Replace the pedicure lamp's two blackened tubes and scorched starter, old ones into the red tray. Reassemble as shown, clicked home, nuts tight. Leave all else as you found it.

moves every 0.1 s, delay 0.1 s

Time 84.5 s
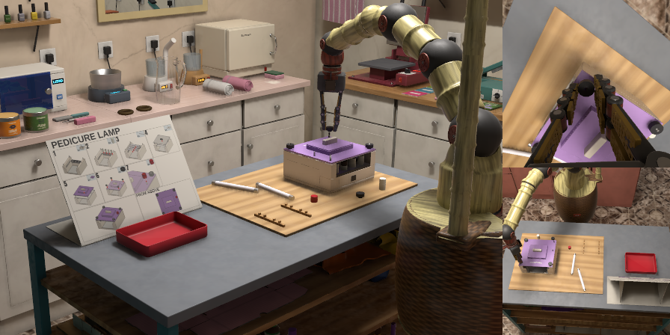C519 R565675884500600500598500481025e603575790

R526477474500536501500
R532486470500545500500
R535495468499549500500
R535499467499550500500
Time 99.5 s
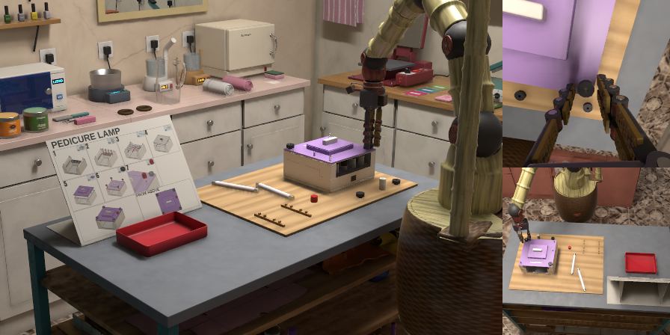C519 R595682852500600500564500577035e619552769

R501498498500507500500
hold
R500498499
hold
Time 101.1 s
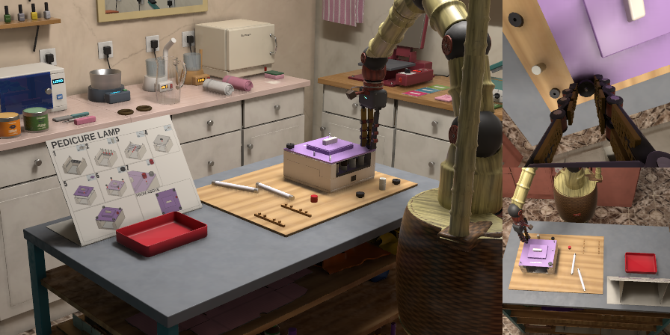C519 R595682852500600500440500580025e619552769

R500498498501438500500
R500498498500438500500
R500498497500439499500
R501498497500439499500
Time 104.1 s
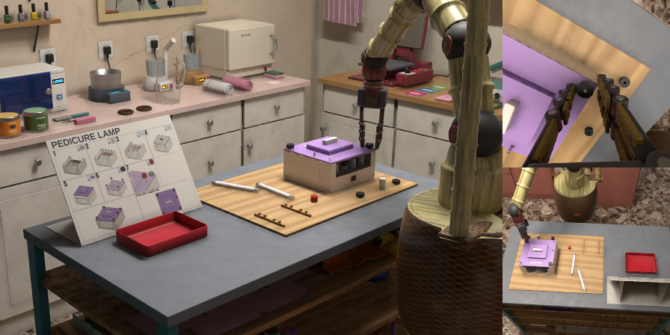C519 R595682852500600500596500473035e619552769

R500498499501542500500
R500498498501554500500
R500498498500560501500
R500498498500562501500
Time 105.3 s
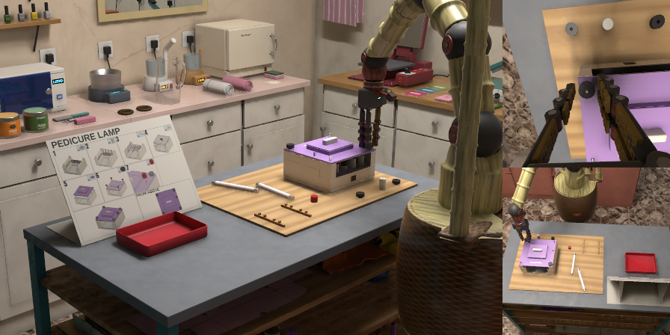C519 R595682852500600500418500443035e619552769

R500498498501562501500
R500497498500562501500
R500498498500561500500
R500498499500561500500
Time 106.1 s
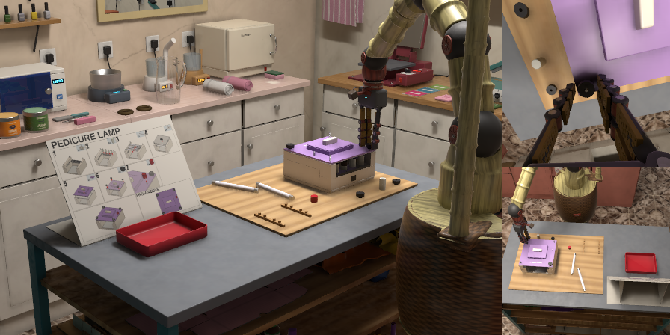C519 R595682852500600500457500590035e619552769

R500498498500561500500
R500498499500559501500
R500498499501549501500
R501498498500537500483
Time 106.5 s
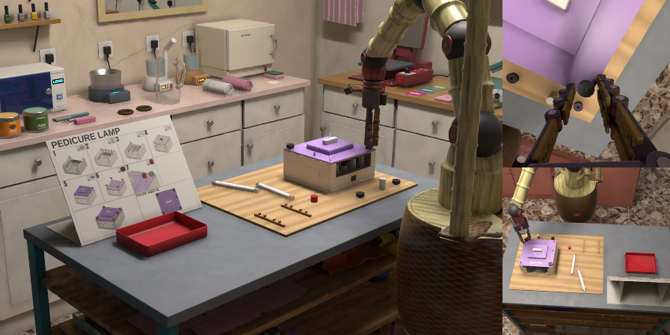C519 R595682852500600500549500587035e619552769

R500498498500520500500
hold
hold
R500498498500500500500
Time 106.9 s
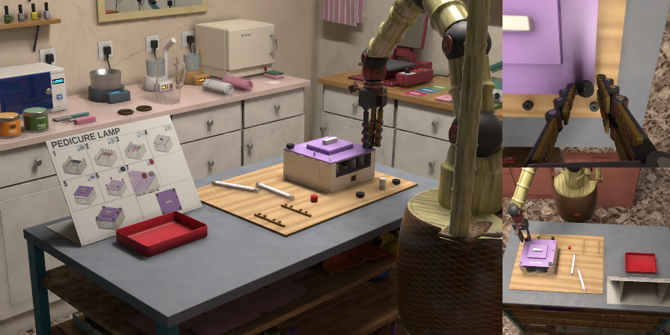C519 R595682852500600500569500573033e619552769

R501498499
hold
hold
R501498499500498500504
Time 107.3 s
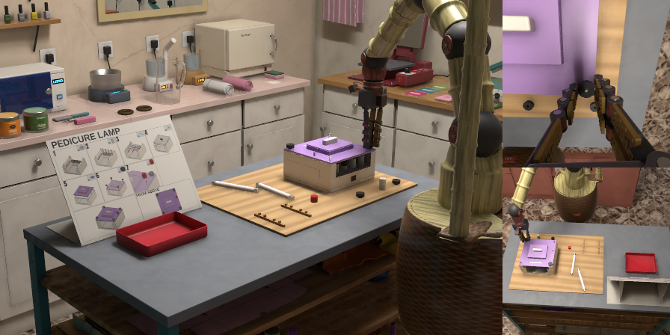C519 R594682852500600500569500573025e619552769

R501498499500488500500
R501498499501475500500
R501498499501458500500
R501498499500446499500
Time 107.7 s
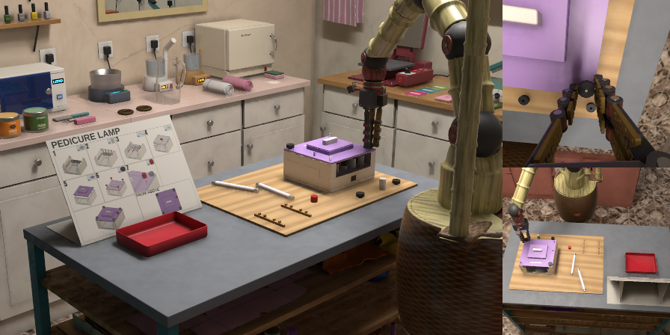C519 R595682852499600500550500586025e619552769

R501498499501439499500
R501498499501438499500
R501498499501438499500
R501498499501438499500
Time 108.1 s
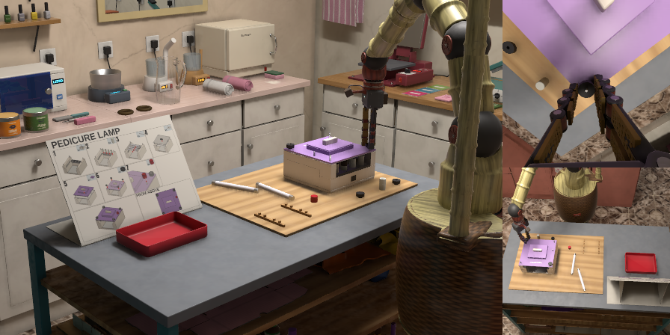C519 R595682852500600499470500595025e619552769

R501498499501438499500
R501498499500438499500
R501498498500438499500
R501498498500438499500
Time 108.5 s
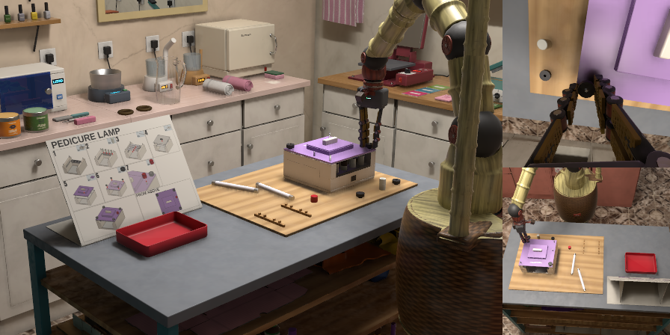C519 R595682852500600500408500538025e619552769

R501498498500438499500
R501498498500438499500
R501498498501438499500
R501498498501438499500
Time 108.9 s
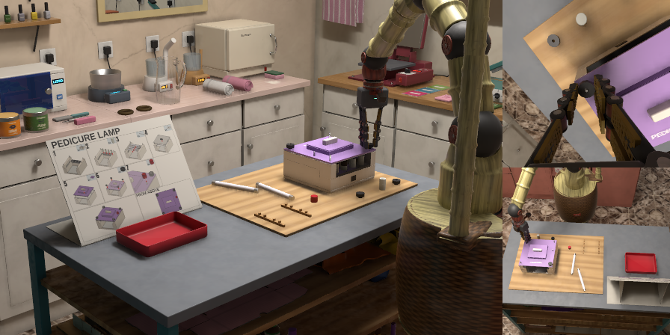C519 R594682852499600499407499465025e619552769

R501498498501438499500
R501498498501438498500
R502498498501438498500
R502498498501438499500
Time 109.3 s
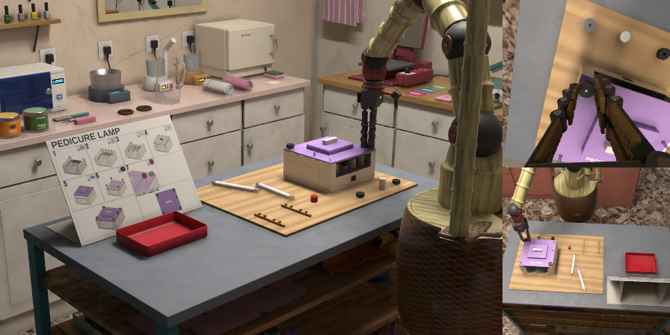C519 R594682852499600500466499406025e619552769

R502498498501438499500
R502498498501438499500
R502498498501438499500
R502498499501440499500
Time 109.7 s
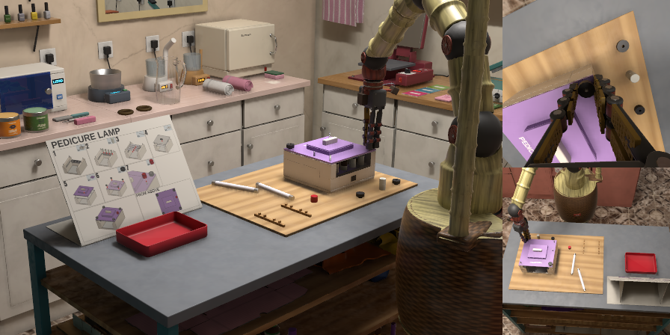C519 R594682852499600500550500413025e619552769

R502498499501450499500
R502498499501463499510
R502498499501479499500
hold
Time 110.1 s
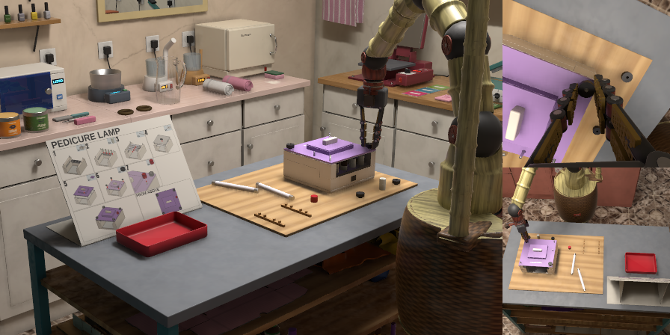C519 R594682852499600500594500466025e619552769

hold
hold
R499498498500500500500
hold
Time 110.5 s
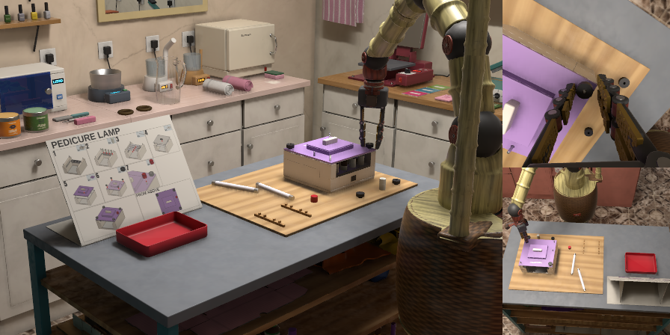C519 R595681852500600500596500473035e619551769

hold
hold
hold
R501498499500512500500
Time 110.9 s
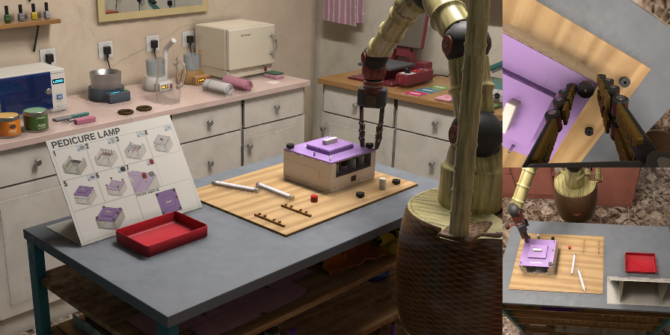C519 R595681852500600500596500473035e619551769

R501498499500526500500
R500498499500542500500
R500498498500554500500
R500498498500560501500
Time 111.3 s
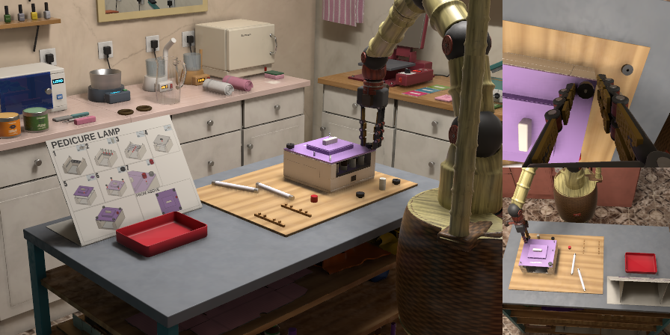C519 R595681852500600500577500436035e619552769

R500498498500561501500
R500498499500562500500
R500498499500562500500
R500499499500562500500
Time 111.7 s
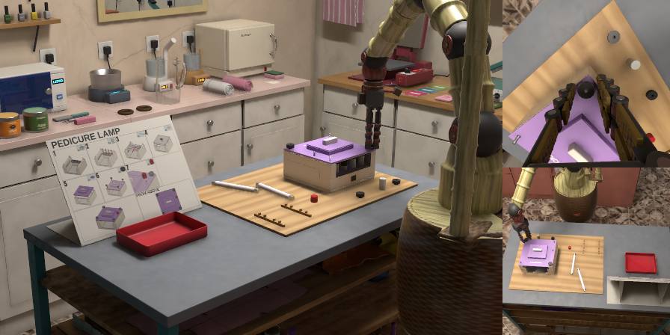C519 R595681852500600500490500401035e618552769

R500498498500561501500
R500498498500561501500
R501498498500561500500
R501498498500562500500
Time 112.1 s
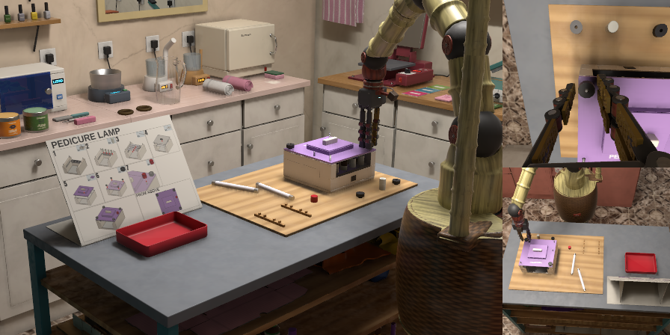C519 R595681852500600500425500434035e619551769

R500498499500562501500
R500498499500562501500
R500498499500561501500
R500498498500561500500
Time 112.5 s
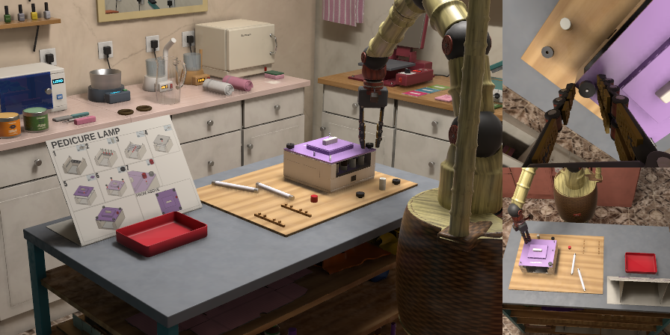C519 R595682852500600500403500526035e619552769

R500498498500562500500
R500498498500562501500
R500498499500561501500
R501498499500561501500
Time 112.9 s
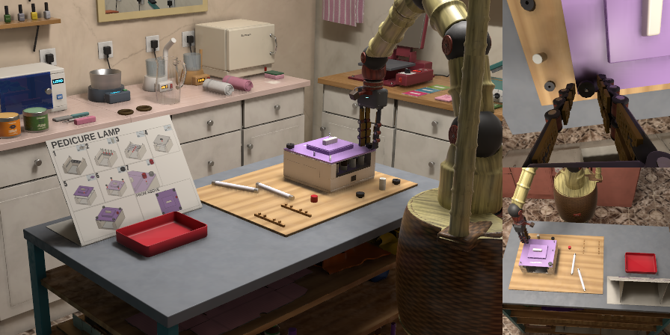C519 R595681852500600500457500590035e619552769

R501498499500562500500
R500498498500562500500
R499498498500559501500
R500498498500549501500
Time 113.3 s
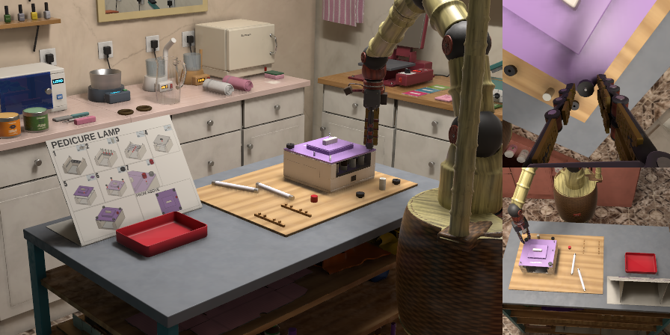C519 R595681852500600500531500595035e619552769

R501498499500537500483
R501498499500520500500
R500499499501507500500
R500498498
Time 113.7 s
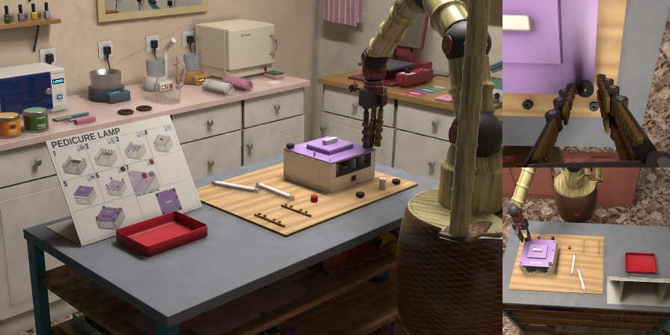C519 R595681852500600500569501573033e619552769

R500498498500500500500
hold
hold
hold
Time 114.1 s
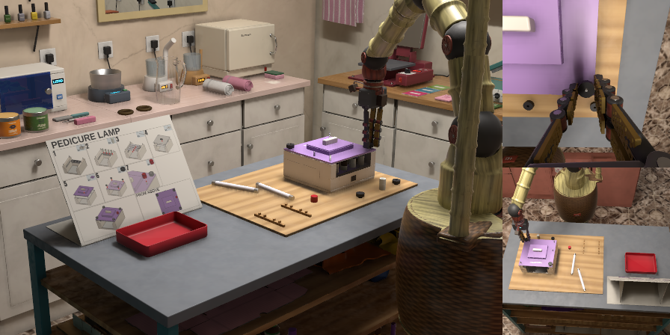C519 R595682852500600500569501573025e619552769

R501498499500498500504
R501498499500488500500
R501498499501475500500
R501498499501458499500
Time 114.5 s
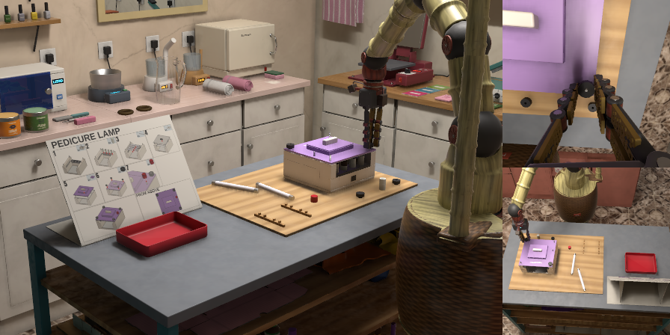C519 R595682852500600500561501579025e619552769

R501498499501445499500
R501498499500439499500
R501498499501438499500
R501498499501437499500
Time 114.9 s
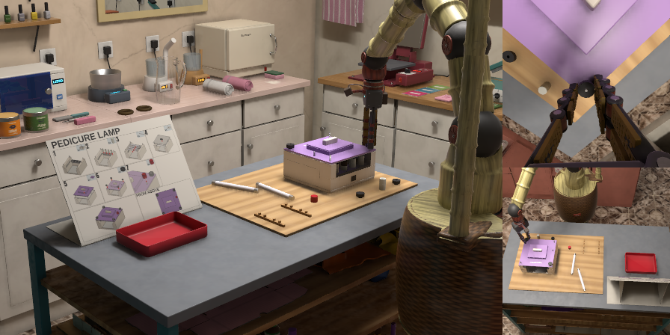C519 R595682852500600499491501600025e619552769

R501498499501437499500
R501498498500438499500
R501498498500438499500
R501498498500437499500
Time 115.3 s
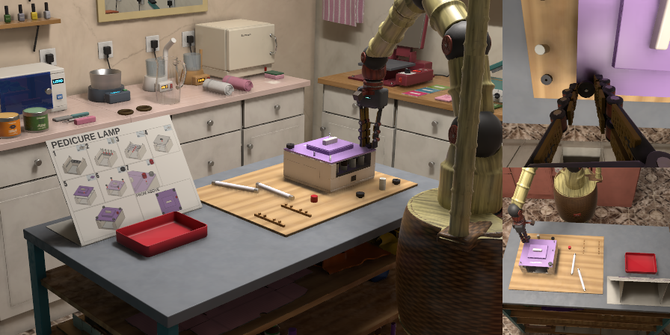C519 R595681852500600500413500549025e619552769

R501498498500437499500
R501498498500438499500
R501498498501438499500
R501498498501437499500
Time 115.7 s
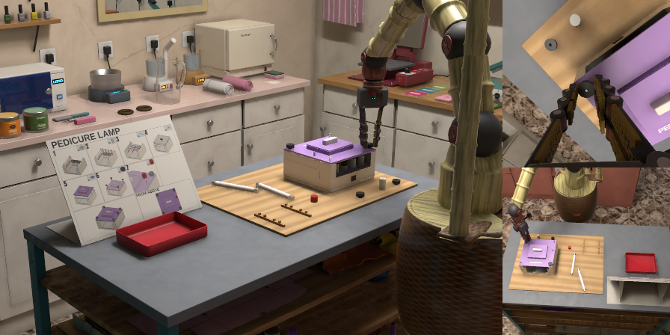C519 R594681852500600499403499475025e619552769

R501498498501437499500
R501498498500438498500
R502498498501438498500
R502498498501437499500
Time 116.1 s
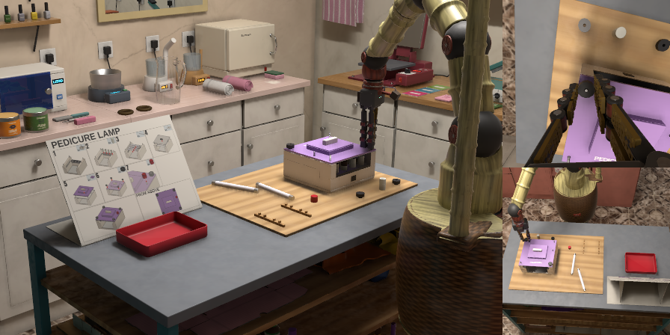C519 R594681852500600499456499410025e619552769

R502498498501437499500
R502498498501438499500
R502498499501438499500
R502498499501438499500
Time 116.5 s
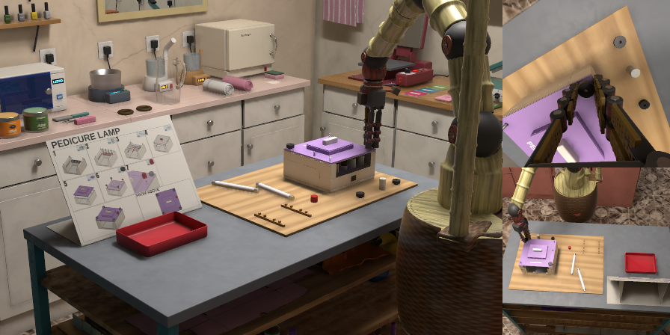C519 R594681852499600499540500408025e619551769

R502498499501439499500
R502498499501449499500
R502498499501463499510
R501498499501479499500
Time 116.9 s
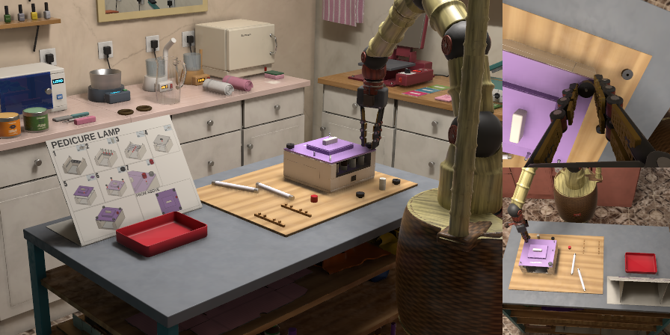C519 R594681852499600499592500462025e619552769

hold
hold
hold
hold
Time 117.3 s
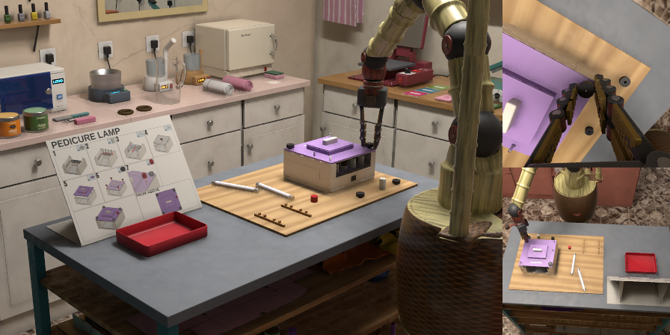C519 R595681852500600500596500473033e619552769

R500498498
hold
hold
hold
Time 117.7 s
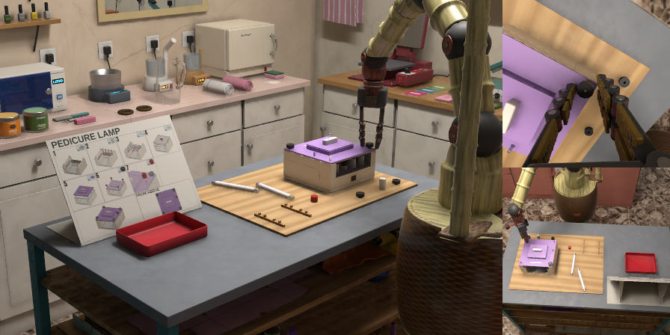C519 R595681852500600500596500473035e619551769

hold
R500498499500512500500
R500498499500526501500
R500498499501542501500
R501498498501554500500
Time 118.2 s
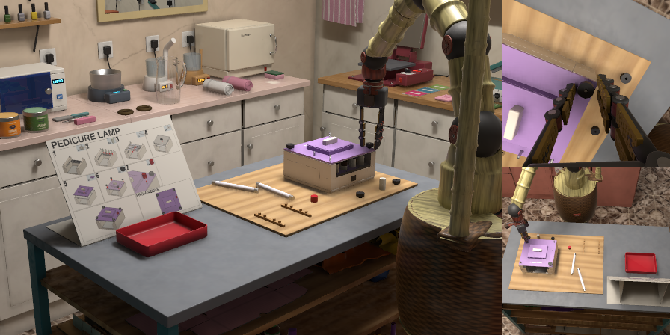C519 R595681852500600500591500458035e619552769

R501498498500560500500
R500498498499562501500
R500499499500562501500
R500498499500562500500
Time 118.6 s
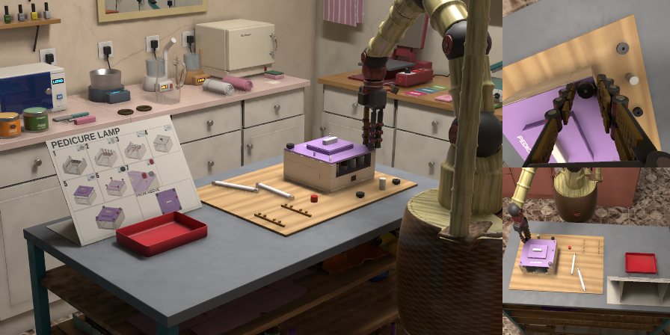C519 R595681852500600500533500406035e619551769

R500498498500561500500
R500498498500561501500
R500498498500561501500
R501498499500562501500
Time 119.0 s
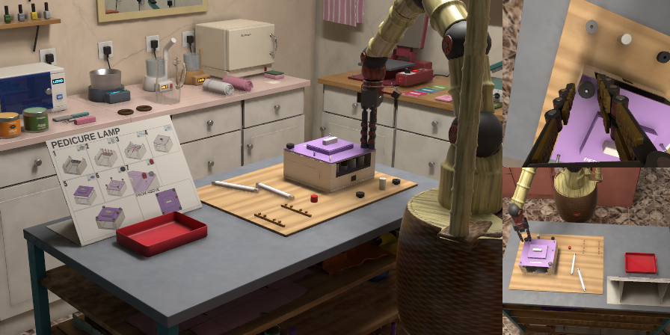C519 R595681852500600500449500414035e619551768

R500498499500562500500
R500498499500562500500
R500498498500561501500
R500498498500561501500
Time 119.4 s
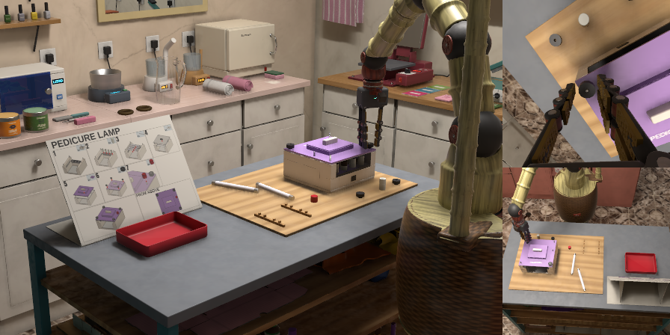C519 R595681852501600500401501483035e618552769

R501498498500561501500
R500498499500562501500
R500498499500562501500
R500498498500562500500
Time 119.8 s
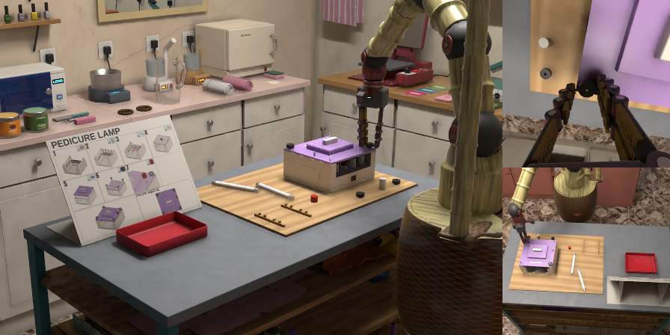C519 R595681852500600500431500572035e619552769

R500498498500561500500
R500498498500561501500
R500498499500561501500
R501498499500560501500
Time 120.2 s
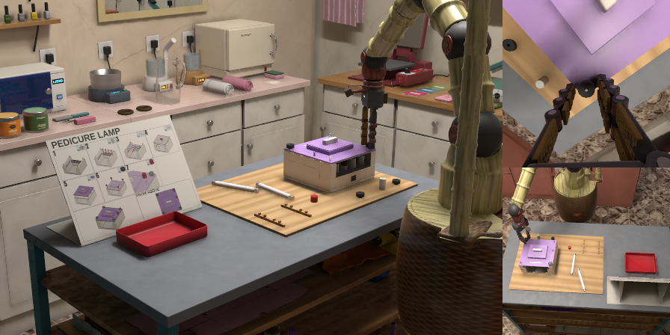C519 R595681852500600500499500600035e619551769

R500498499500550500500
R500498498500537500483
R500498498500520500500
hold
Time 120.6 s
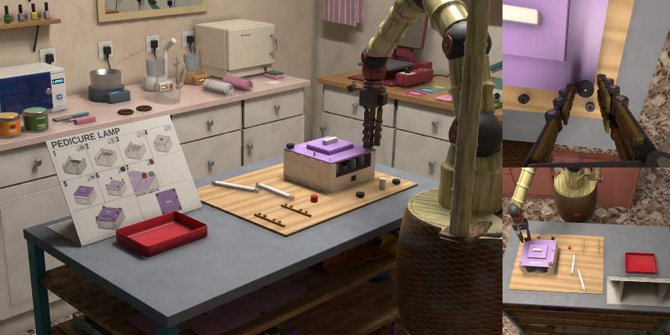C519 R595681852500600500564500577035e619552769

hold
hold
hold
hold
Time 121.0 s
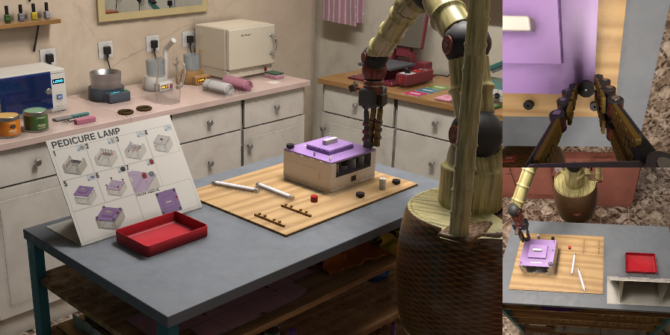C519 R595681852500600500569500573026e619551769

hold
R500498499501498500500
R500498499501488500500
R500498499501475500500
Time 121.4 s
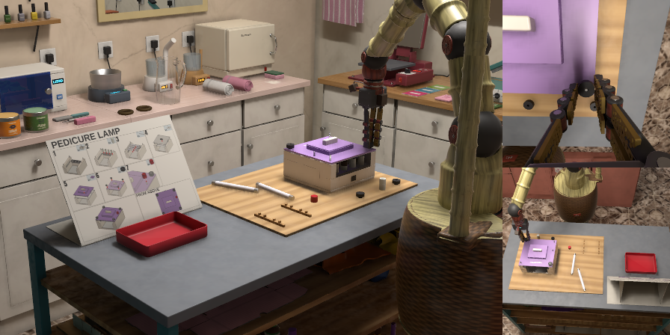C519 R595681852500600500567500574025e619551769

R500498499501458500500
R500498499501446499500
R500498499501440499504
R500498499500439499500
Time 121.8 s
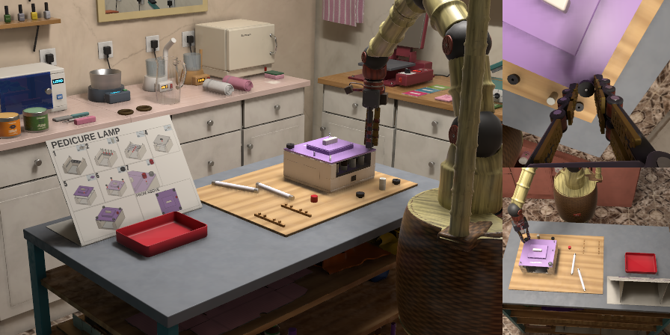C519 R595681852500600500512500599025e619552769

R500498499500439500500
R500498498500438500500
R500498498501438500500
R500498498501438499500
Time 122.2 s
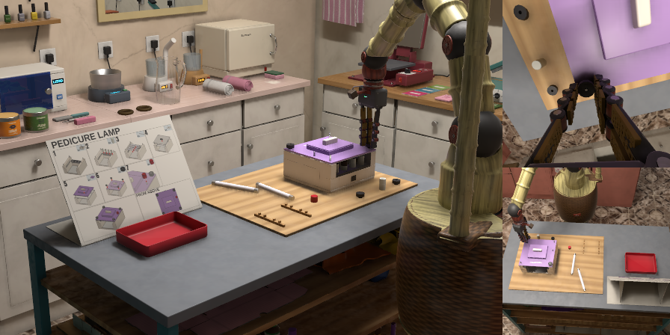C519 R595681852500600499440500580025e619552769

R501498498500439499500
R501498498500439499500
R501498498500438499500
R501498498500438499500
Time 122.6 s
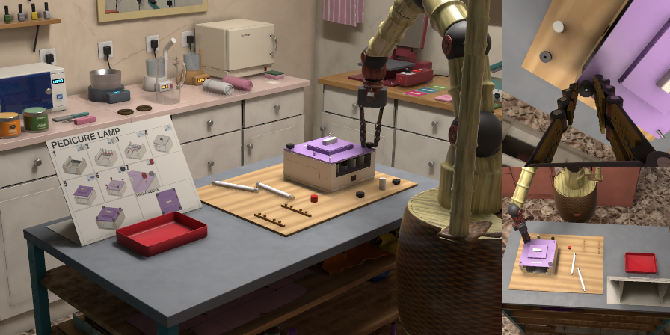C519 R594681852500600500400500496025e619551768

R501498498500438499500
R501498498500438499500
R502498498500438498500
R502498498501439498500
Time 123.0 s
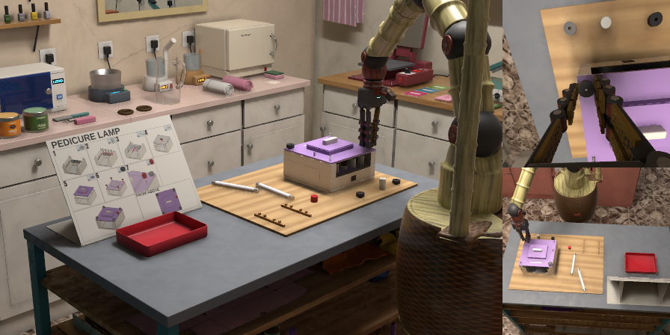C519 R594681852499600500431499428025e619551769

R502498498501439499500
R502498498501438499500
R502498498501438499500
R502498499501438499500
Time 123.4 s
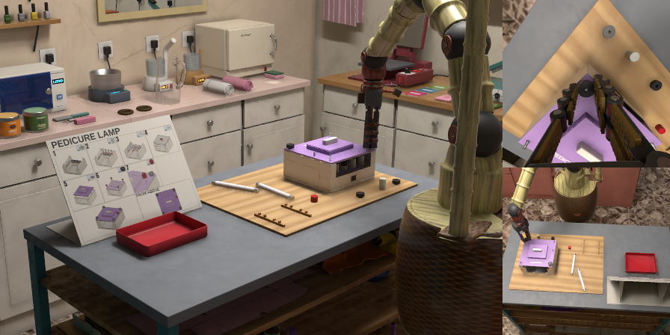C519 R594681852499600499510500400025e619551769

R502498499501438499500
R502498499501440499500
R502498499501451499500
R501498499501464499500
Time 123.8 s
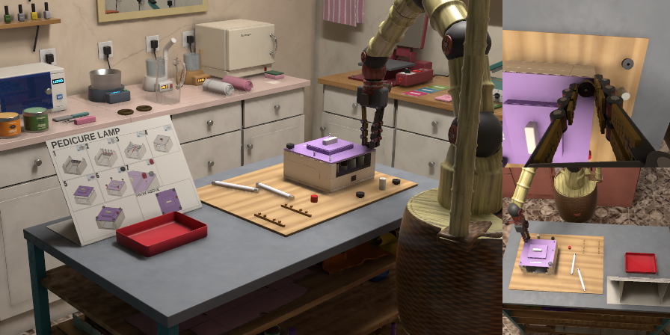C519 R594681852500600500587500451025e619551768

R501497499501480500500
R501495499
R501495499500499500500
hold
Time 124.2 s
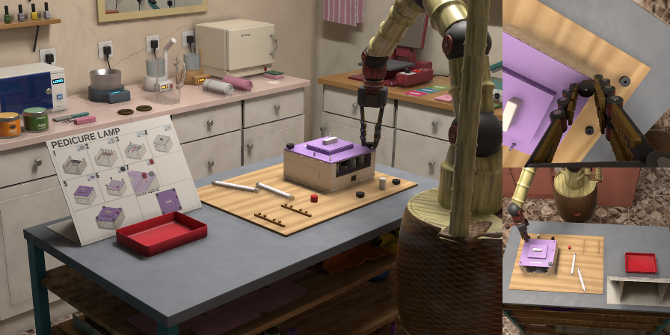C519 R595680852499600500596501473025e619551768

hold
R501486499
R500474497501503500500
R496466488501511500500
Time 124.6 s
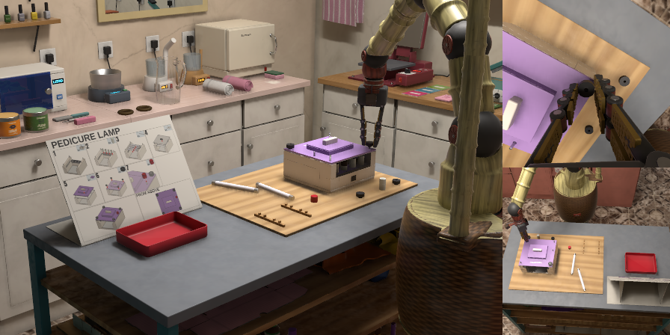C519 R594678852499600500596501473025e619549766

R490468475500521500500
R483477461499534500500
R478486453499544500500
R477497448499549500500
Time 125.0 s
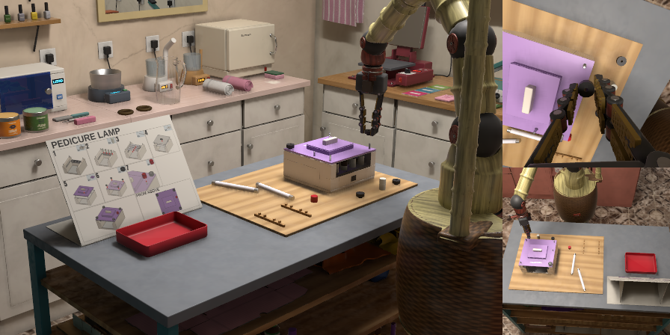C519 R591668844500600501585501448025e619543757

R477503448499550501500
R478511448499550501500
R478516451499551501500
R479523452499551501500
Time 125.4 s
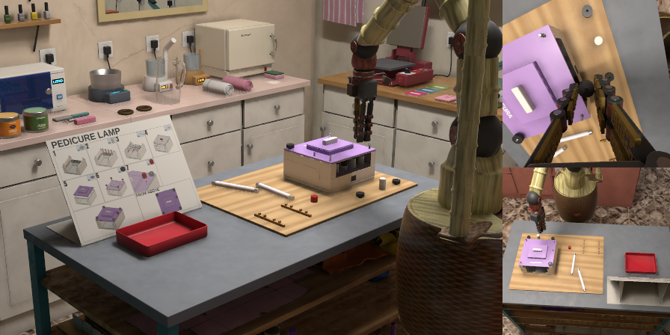C519 R581670821501600501524501403025e617537743

R480528455499550502500
R483535460499550502500
R485541465499550501500
R489547473499550501500
